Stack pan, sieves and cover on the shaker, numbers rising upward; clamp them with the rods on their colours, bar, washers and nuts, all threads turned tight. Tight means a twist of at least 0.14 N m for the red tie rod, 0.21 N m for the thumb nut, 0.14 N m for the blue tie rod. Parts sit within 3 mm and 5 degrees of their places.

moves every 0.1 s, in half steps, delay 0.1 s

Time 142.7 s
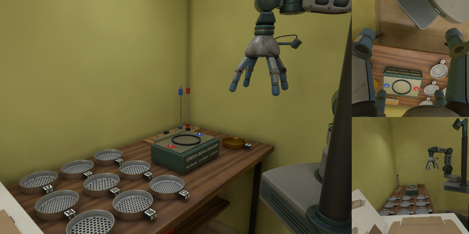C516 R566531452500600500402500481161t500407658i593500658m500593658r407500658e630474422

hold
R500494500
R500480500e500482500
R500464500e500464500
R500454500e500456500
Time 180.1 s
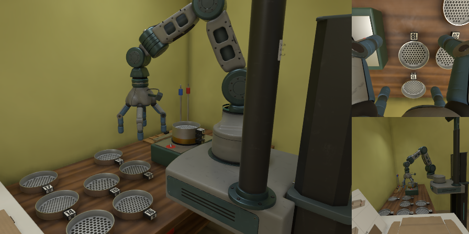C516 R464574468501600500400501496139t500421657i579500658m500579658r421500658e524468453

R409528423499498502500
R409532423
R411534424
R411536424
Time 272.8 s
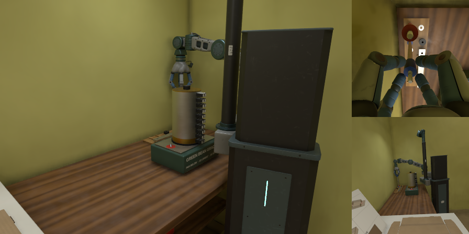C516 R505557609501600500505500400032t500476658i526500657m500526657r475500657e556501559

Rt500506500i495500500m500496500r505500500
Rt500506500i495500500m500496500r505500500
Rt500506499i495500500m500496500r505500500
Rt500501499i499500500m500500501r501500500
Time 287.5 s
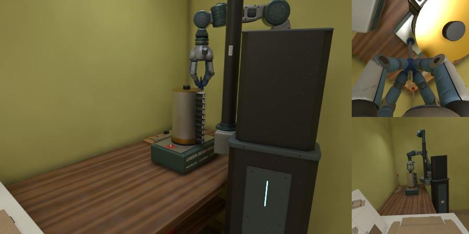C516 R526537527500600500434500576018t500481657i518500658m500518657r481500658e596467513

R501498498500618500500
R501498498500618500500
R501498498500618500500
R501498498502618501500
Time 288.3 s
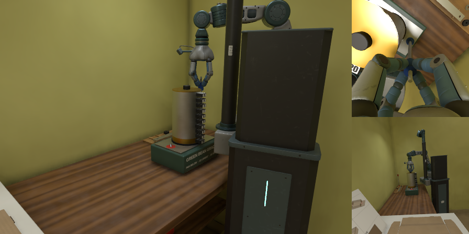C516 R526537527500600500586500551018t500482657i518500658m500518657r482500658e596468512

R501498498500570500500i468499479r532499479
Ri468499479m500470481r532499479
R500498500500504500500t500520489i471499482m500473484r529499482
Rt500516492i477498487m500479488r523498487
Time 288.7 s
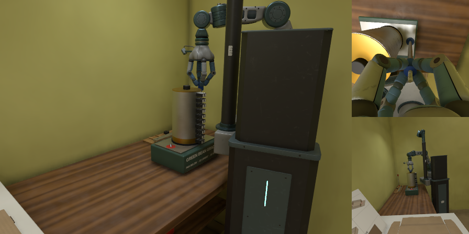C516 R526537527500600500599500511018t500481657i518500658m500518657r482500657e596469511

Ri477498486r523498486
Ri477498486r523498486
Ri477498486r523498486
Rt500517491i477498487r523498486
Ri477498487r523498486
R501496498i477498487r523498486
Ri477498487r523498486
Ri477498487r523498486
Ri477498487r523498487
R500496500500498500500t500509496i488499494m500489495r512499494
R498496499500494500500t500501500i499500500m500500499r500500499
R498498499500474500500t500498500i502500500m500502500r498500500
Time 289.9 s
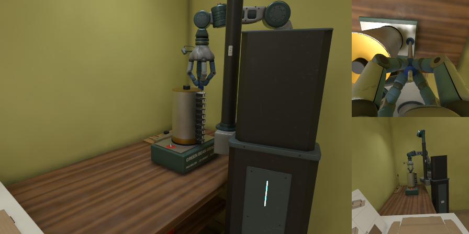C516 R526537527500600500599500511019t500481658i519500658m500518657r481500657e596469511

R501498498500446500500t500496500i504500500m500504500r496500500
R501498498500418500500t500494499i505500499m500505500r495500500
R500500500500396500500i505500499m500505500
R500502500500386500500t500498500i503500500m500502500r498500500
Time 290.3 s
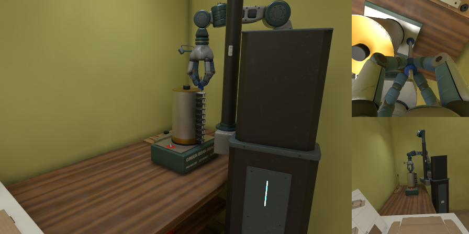C516 R526536526500600500588500547027t500477658i523500658m500523658r477500658e597468512

R500500500500382500500i501500500
R500500500500380500500
R499500502500382500500
R500500500500382500500
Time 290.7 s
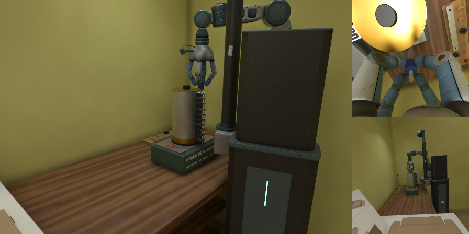C516 R526536526500600500521500598032t500475658i526500658m500525658r475500658e597467513

R500500500500382500500
R501500498501382498500
R500500500501382498500
R500500500500382500500
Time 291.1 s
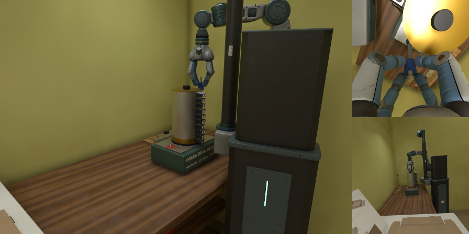C516 R526536526500600500438500578032t500475658i526500658m500525658r475500658e597466514

R502498501500382500500
R500498500500380500500
R500500500500380500500
R500500500500382500500
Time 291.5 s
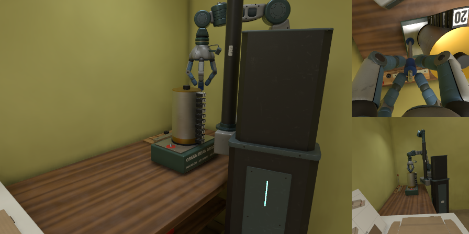C516 R526536527500600500400500501032t500475658i526500658m500525658r475500658e597465514

R500500500500382500500
R500500500500382500500
R500500500502382501500
R501500498502382501500
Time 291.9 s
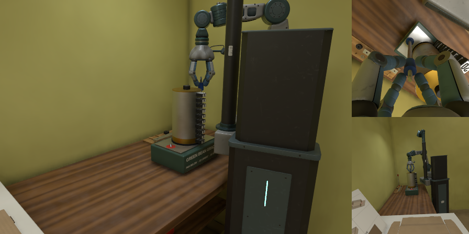C516 R526536527500600499436499423032t500475658i526500658m500525658r475500658e597465515

R501500498501382498500
R500500500501382498500
R500500500500380500500
R500498500499408502500
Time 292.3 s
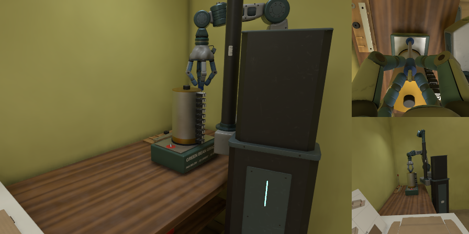C516 R526536527501600500519500402032t500475658i526500658m500525658r475500658e597464515

R500498500500456500500
R500500500502488501500
hold
hold
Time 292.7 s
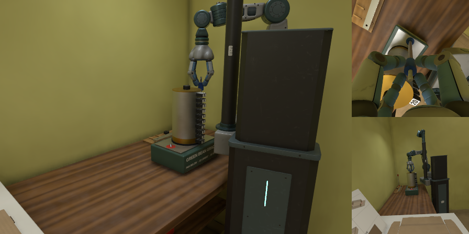C516 R526536527500600500558500418032t500475658i526500658m500525658r475500658e597464515

R500500500
hold
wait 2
R500502500
hold
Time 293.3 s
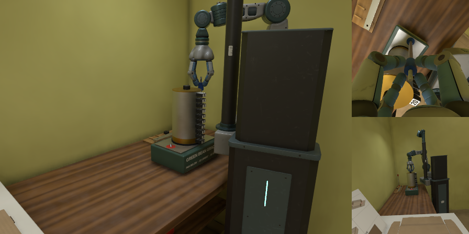C516 R526536527500600500557500418032t500475658i526500658m500525658r475500658e597464515

hold
hold
R500500500500504500500t500506500i495500500m500495500r505500500
R500500500500510500500
R500498500500524500500t500506500i495500500m500495500r506500500
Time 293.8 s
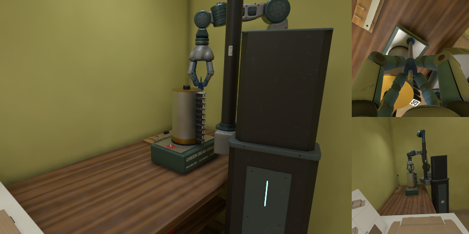C516 R526537527500600500557500418029t500476658i525500658m500524658r476500658e597464515

R501498498500540500500i495500500m500495500r506500500
R501500498500568500500t500501500i499500500m500499500r506500500e499504494
R501500498498596499500t500507497i492500496m500492496r507500496
R501500498500608500500t500515492i480500489m500480489r519500489
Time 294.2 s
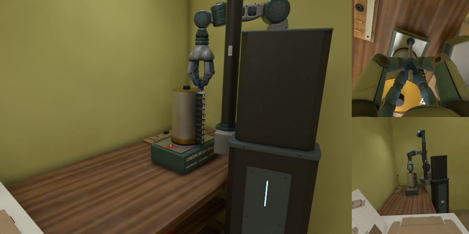C516 R526536527500600500528500404022t500480659i522500658m500521658r481500659e597465515

R500502500500612500500t500522487i470500481m500470481r530500480
R501500498500612500500t500523486i468500480m500469480r531500479
R501498498500612500500t500522487
R501498498500612500500i470500481m500470481
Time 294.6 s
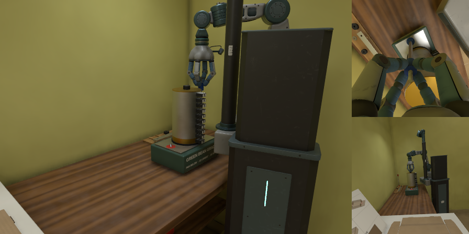C516 R526537527500600500449500414018t500481657i519500657m500519657r482500657e597465515

R501498498499612502500
R501498498499610502500
R499498497500610500500e499506494
R499498497500612500500
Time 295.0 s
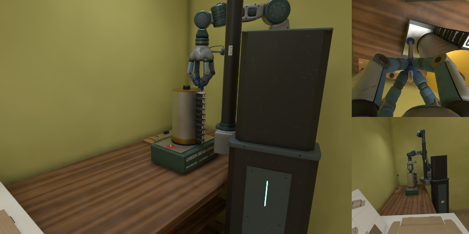C516 R526537527500600500402500480018t500482657i519500657m500519657r482500657e597465514

R499498497500612500500
R499498497500612500500
R499498497499612502500
R499498497499612502500
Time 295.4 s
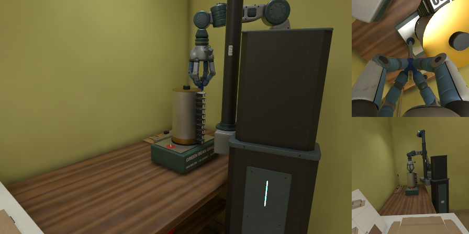C516 R526537527500600500420500560018t500482657i519500657m500519657r482500657e596466513

R499498497500612500500
R498498499500612500500
R498498499499610502500e500508493
R498498499499610502500
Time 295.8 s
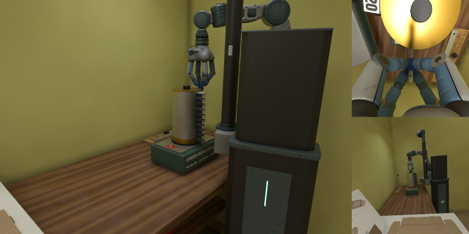C516 R526537527500600500491500600018t500482657i519500657m500519657r482500657e596467513

R498498499500612500500
R498498499500612500500
R498498499500612500500
R498498499502612501500
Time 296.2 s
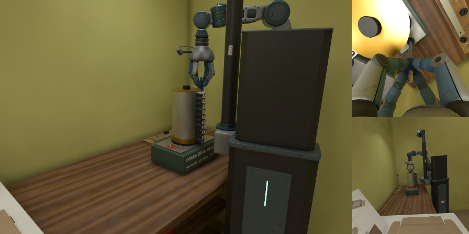C516 R526537527501600500567500574018t500482657i519500657m500519657r482500657e596468512

R498498499502604501500
R500498500499566502500
R500498500499524502500
R500498500500504500500
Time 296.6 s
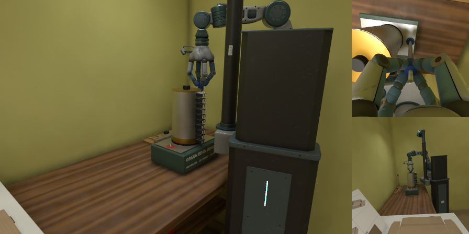C516 R526537526500600500599500514018t500482657i519500657m500519657r482500657e596468511

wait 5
R500496500
hold
hold
R500496500500496500500t500511495i484499492m500484492r517499491
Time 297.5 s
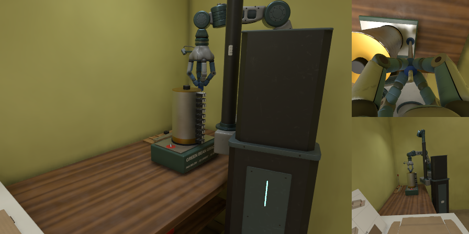C516 R526537526500600500599500512018t500482657i519500657m500519657r482500657e596468511

R500496500500486500500t500499500i501500500m500499500r501500500
R500496500500460500500t500498500i502500500m500502500r498500500
R502498501500432500500t500496500i504500500m500504500r496500500
R502500501500410500500i503500499m500504499r496500499
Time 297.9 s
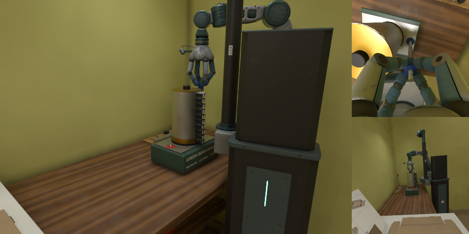C516 R526536527500600500594500533023t500479658i522500657m500521658r480500658e596468512

R500500500500396500500t500497500
R500500500500392500500i501500500r497500500
R500500500500390500500m500501500e500502500
R500500500500388500500t500499500
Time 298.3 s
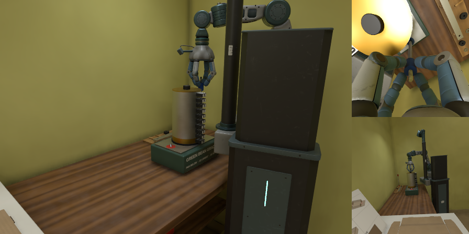C516 R526537527500600500545500589030t500476658i524500657m500524657r476500657e597467513

R501500498500388500500
R500500500500390500500
R500500500500390500500
R500500500500390500500i501500501
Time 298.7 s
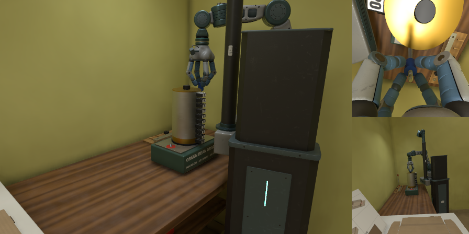C516 R526537527500600500465500594031t500475658i524500657m500524657r476500657e597467513

R500500500501390498500
R500500500501390498500
R500500500500390500500
R500498500500390500500m500501501
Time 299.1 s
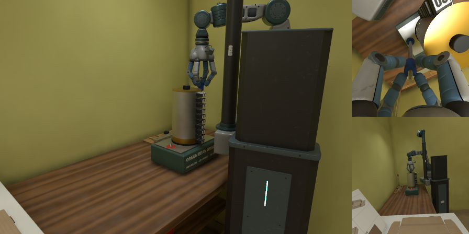C516 R526537527500600500407500538031t500475658i526500658m500524657r476500657e597466514

R500498500500390500500
R501500498500388500500
R500500500500390500500
R500500500500390500500
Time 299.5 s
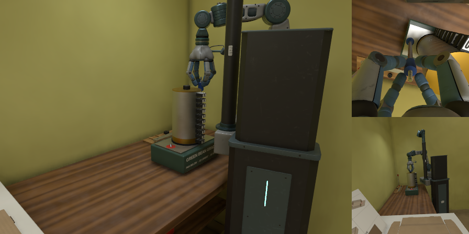C516 R526536527500600500410499457032t500475658i526500658m500525658r476500657e597465514

R500500500501390498500
R500500500502390501500
R500500500502390501500
R501500498500388500500
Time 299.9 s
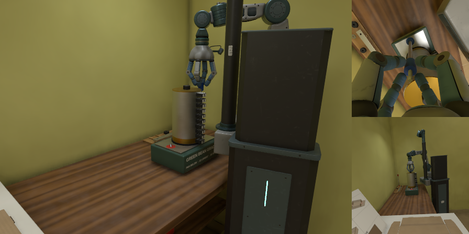C516 R526537527500600500470500405032t500475658i526500658m500525658r476500657e597465515

R500500500500388500500
R500500500500390500500
R501500498500390500500
R500500500502390501500
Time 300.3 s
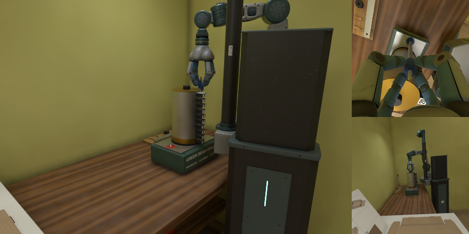C516 R526537527500600499550499414032t500475658i526500658m500525658r476500657e597464515

R500498500502398501500
R500498500500436500500
R500500500500476500500
hold
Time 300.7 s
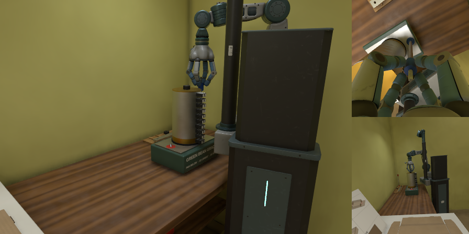C516 R526536527500600500590500456032t500475658i526500658m500525658r476500657e597464516

hold
hold
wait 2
R502502501
hold
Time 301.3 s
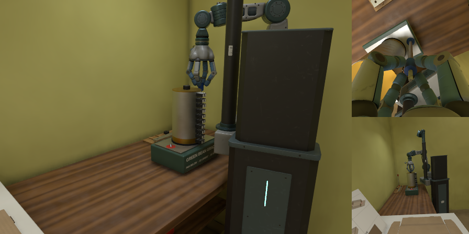C516 R526537527500600500590500457032t500475658i526500658m500525658r476500657e597464515

hold
hold
R500500500500504500500t500505500i494500500m500494500r505500500
R500500500500510500500
R500500500500524500500t500505500i494500500m500494500r505500500
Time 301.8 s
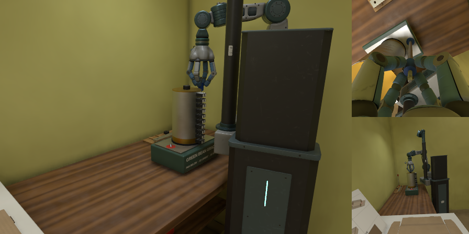C516 R526537527500600500589500455027t500478658i523500658m500523658r477500657e597464515

R500500500500540500500t500503500i494500500m500494500r501500500
R501500498500568500500t500504498i493500497m500494497r506500497
R501500498500596500500t500512494i482500490m500482490r518500491e499506494
R500500500500610500500t500519489i472500482m500471482r529500483
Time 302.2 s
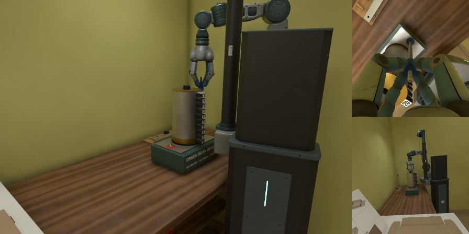C516 R526537527500600500565500424021t500480658i519500658m500519658r480500657e597464515

R500498500500612500500t500521488i469500479m500468479r532500480
R500498500500612500500m500469480r531500480
R500496500500612500500
R500496500500612500500
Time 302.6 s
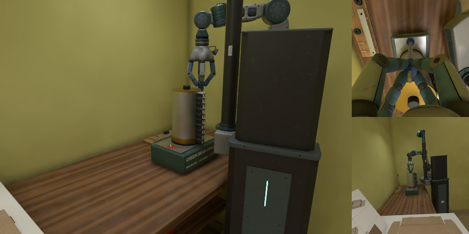C516 R526537527500600500487500401018t500482657i518500657m500518657r481500657e597465515

R500498500500612500500
R500496500500614500500
R500496500500614500500
R500496500500612500500
